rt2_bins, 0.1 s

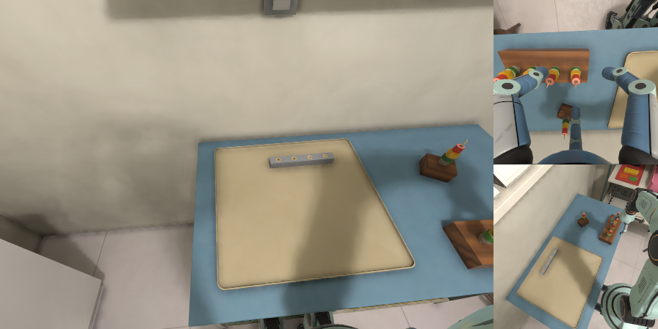R 153 -475 1026, 0 0 -100, 55 83 0, 91, tips 0 -54 147, 46 27 147, -46 26 147. Base. Camera 49 202 1469, 61 -7 -79, -11 -99 0

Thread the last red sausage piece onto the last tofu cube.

0 123 128 130 128 128 128 69 128 128 128 128 128 128 128 128 128 128 128 128
